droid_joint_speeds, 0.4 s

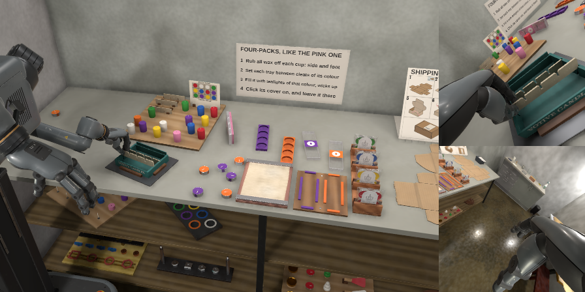R joints 37 126 -17 127 108 -57 37, 494 -341 1317, 0 0 -100, 100 0 0, 96, tips 17 -13 122, 29 106 123, 6 107 125, -18 107 121. L joints -50 13 -11 126 -39 -65 86, 252 399 860, 5 10 -99, -38 -92 -12, 0, tips 17 -39 123, 24 -54 124, 6 -53 124, -14 -42 56. Torso joints 769. Base. Camera 935 -901 1883, -17 79 -58, 98 19 -3

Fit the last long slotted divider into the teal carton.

[0.00, 0.00, 0.00, 0.00, 0.00, 0.00, 0.00, 0.00, 0.000, 0.000, 0.000, 0.000, 0.000, 0.000, 0.000, 0.000, 0.000, 0.000, 0.000, 0.000, 0.02, -0.01, 0.00, -0.06, -0.02, 0.04, 0.03, 1.00, 0.000, 0.000, 0.000, 0.000, 0.000, 0.000, 0.000, 0.000, 0.000, 0.000, 0.000, 0.000, 0.000, 0.000, 0.000, 0.000]
